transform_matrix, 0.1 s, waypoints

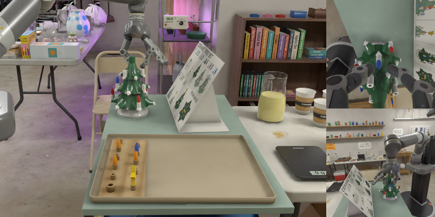R 662 250 193, -8 -21 -97, 84 -54 5, 25, tips 0 -25 176, 30 117 163, 0 23 178, -30 114 166. Base. Camera 193 -1164 555, 36 86 -36, 92 -38 2
matrix: 0.533 0.843 -0.077 0.662 0.817 -0.536 -0.213 0.250 -0.221 0.051 -0.974 0.193; gripper: 0.025; thumb: 0.000 -0.025 0.176; index: 0.030 0.117 0.163; middle: 0.000 0.023 0.178; ring: -0.030 0.114 0.166
base: 0.000 0.000 0.000

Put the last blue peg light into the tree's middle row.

matrix: 0.533 0.842 -0.079 0.686 0.816 -0.537 -0.213 0.235 -0.222 0.049 -0.974 0.216; gripper: 0.026; thumb: 0.000 -0.026 0.176; index: 0.030 0.124 0.158; middle: 0.000 0.024 0.178; ring: -0.030 0.123 0.158
base: 0.000 0.000 -0.001
